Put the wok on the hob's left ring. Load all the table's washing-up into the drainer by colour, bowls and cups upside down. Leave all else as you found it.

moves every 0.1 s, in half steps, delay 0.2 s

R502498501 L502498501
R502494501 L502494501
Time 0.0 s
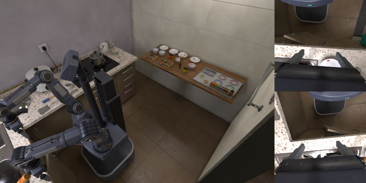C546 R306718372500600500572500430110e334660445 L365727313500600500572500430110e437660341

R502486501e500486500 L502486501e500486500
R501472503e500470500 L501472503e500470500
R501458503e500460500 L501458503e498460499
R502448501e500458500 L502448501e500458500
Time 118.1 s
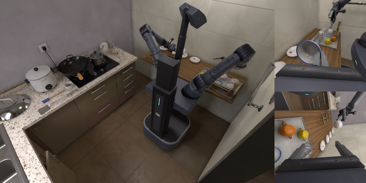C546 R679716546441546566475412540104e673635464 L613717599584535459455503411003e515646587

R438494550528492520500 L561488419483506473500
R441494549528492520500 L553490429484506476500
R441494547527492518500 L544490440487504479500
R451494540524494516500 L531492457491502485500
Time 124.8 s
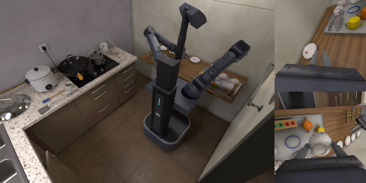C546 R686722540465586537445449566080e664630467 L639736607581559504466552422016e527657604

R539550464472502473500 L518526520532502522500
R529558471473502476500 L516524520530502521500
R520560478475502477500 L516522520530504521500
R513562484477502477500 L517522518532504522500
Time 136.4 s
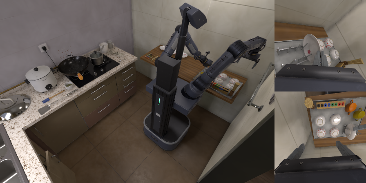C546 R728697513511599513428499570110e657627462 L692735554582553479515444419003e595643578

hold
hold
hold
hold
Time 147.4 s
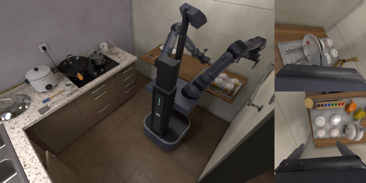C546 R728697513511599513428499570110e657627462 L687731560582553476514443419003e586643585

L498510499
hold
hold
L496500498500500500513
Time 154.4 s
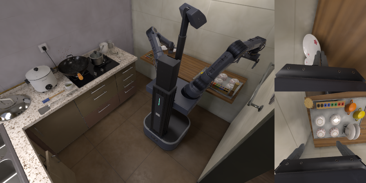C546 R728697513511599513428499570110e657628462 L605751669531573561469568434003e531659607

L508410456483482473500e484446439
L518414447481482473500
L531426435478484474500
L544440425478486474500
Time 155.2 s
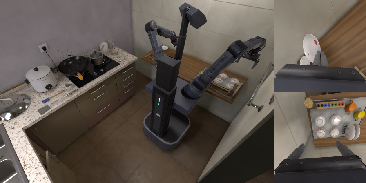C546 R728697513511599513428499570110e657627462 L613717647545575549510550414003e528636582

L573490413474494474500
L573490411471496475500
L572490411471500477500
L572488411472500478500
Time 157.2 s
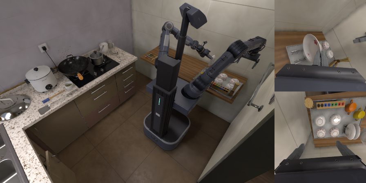C546 R728697513511599513428499570110e657627462 L682713565581554477516443420003e567646598

L498498499
hold
L499506497501500498500
L500522496502500496500
L500536496503500497500
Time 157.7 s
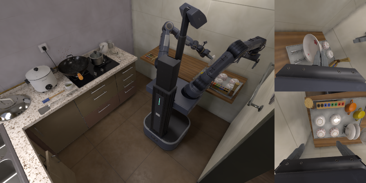C546 R728697513511599513428499570110e657627462 L682713565581554478516443419003e567646597

L499544497
L498548499
L497550501
L497548501
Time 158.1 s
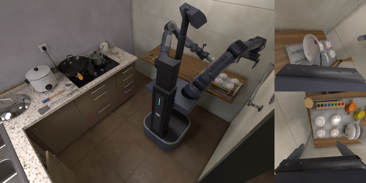C546 R728697513511599513428499570110e657627462 L682720564582553478515444419003e573642592

L496542498
L496534498
L497522501
L498514499
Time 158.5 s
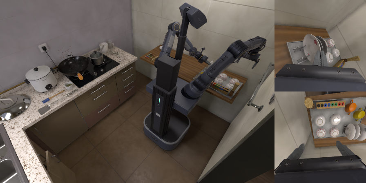C546 R728697513511599513428499570110e657627462 L682731564582553478515444419003e581643589

L498504499
hold
hold
hold
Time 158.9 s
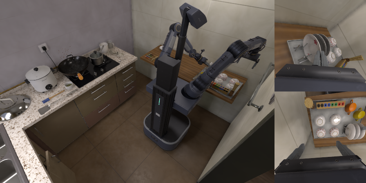C546 R728697513511599513428499570110e657627462 L682735565582553479515444418003e584644588

L498498499500500500514
hold
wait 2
L493496501
L474484506
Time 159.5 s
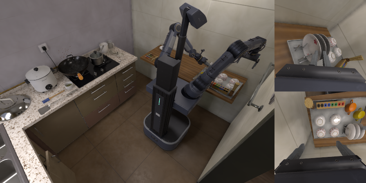C546 R728697513511599513428499570110e657627462 L682734564582554479515444418017e584644588

L450472516502500501500
L428466528510502506500
L417470537519504512500
L427480541520504515500
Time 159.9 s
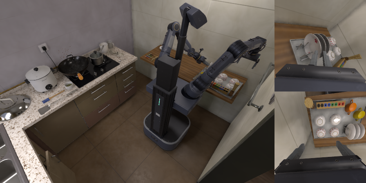C546 R728697513511599513428499570110e657627462 L677731566582554479515445418017e577642589

L441490543517504511500e402552570
L449494544515504511500e417550554
L445498544517504511500e426538532
L433504563522506515500e422532522
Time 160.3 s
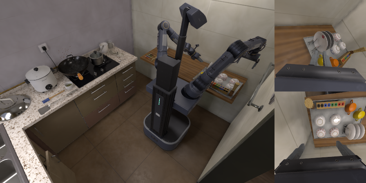C546 R728697513511599513428499570110e657627462 L662727575576563485518458411017e555645598

L424510579525506517500e424524510
L423512583525506519500
L422512584527506520500
L424512585527504518500
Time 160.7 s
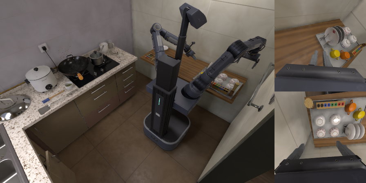C546 R728697513511599513428499570110e657627462 L648728589568573493518474405017e538651603

L422512589527504518500
L424512585527506520500
L424512583527506520500
L424510585527506520500
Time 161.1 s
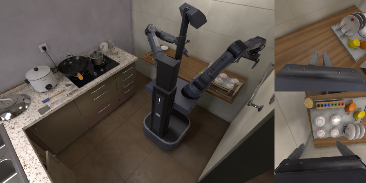C546 R728697513511599513428499570110e657627462 L631731608557582506516496401017e526652600

L422510584527504518500
L421510586527504518500
L423510587528506520500
L424510585528506520500
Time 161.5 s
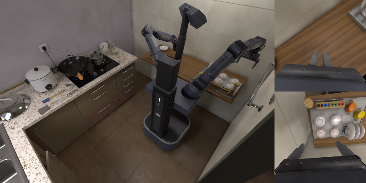C546 R728697513511599513428499570110e657627462 L615733627546586521511518402017e519651595

L421508586527504520500
L422508584527504518500
L425508586527506518500e487510501
L425512588527506520500e488516508
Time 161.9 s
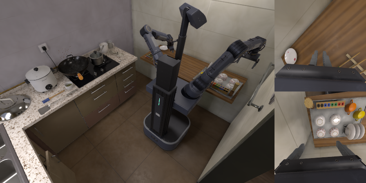C546 R728697513511599513428499570110e657627462 L598736646534586537503538408017e516650592

L432520591527504520500e495522517
L444530594529504519500e500532530
L461540590527506518500e504546543
L478548580524506516500e508556549
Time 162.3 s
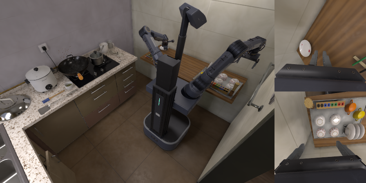C546 R728697513511599513428499570110e657627462 L583739666525582552492555417017e513653594

L493548564519502512500e511560548
L504542547
L507530531
hold
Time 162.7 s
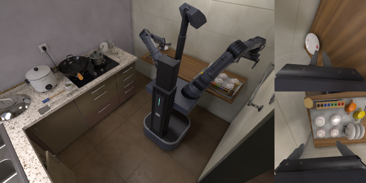C546 R728697514511599513428499570110e657628462 L577749683518574565482567428017e515665603

hold
hold
L501500498
L501504503
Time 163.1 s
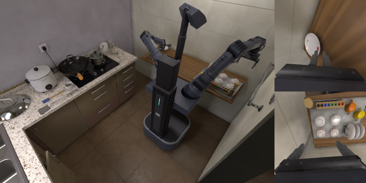C546 R728697513512599513428499570110e657627462 L578753688517573566482568429017e516669607

L503510514502502501500
L506518522
L509524525
L508524523
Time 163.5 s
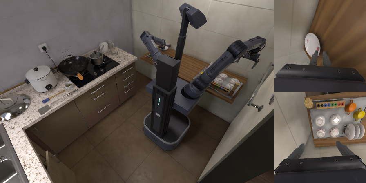C546 R728697513511599513428499570110e657628462 L578755689517573566481568429017e516671608

L505520519
L504514512
hold
hold
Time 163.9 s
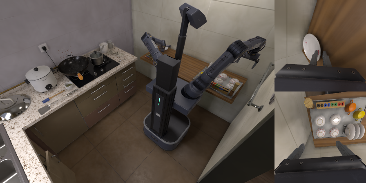C546 R728697514511599513428499570110e657628462 L580760694517573566481568429017e519676611

L501504503500500500484
hold
hold
hold
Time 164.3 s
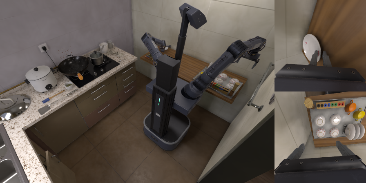C546 R728697513511599513428499570110e657628462 L580760695517573566481568429017e519677612

L497500497
hold
hold
L492472492
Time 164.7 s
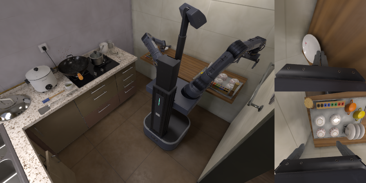C546 R728697513511599513428499570110e657628462 L580761695518573566481569430003e519677612

L488440486e488460478
L486414481500498496500
L486404477498496490500
L493396469495496487500
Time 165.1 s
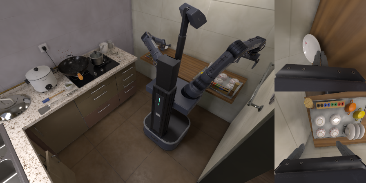C546 R728697514511599513428499570110e657627462 L579755694517573566481568430003e518673610

L503396460494498484500
L515406448494498484500e485446446
L528416438492498484500e488452450
L543430427488498482500e498454454
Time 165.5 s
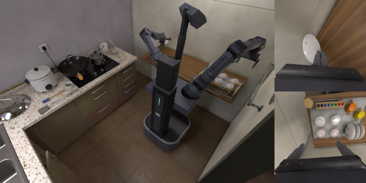C546 R728697513511599513428499570110e657627462 L577733688522573564489567427003e515658599

L555446419488498482500e506460459
L566464415486498481500
L570478414483498482500
L577486413483500482500
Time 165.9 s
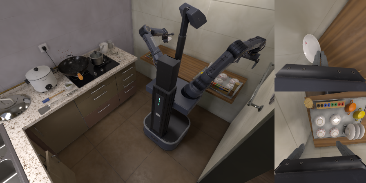C546 R728697513511599513428499570110e657627462 L586718672531575559499562422003e514648588

L577490413482500482500
L575492412480500481500
L575494414479500483500
L575492412477500482500
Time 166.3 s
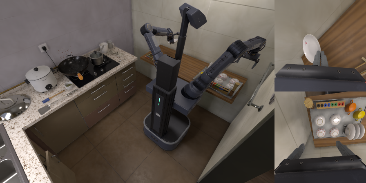C546 R728697513511599513428499570110e657628462 L602715654540577549507551414003e517642584

L575492412475500483500
L576492410473500482500
L578492411473500482500
L575492412473500482500
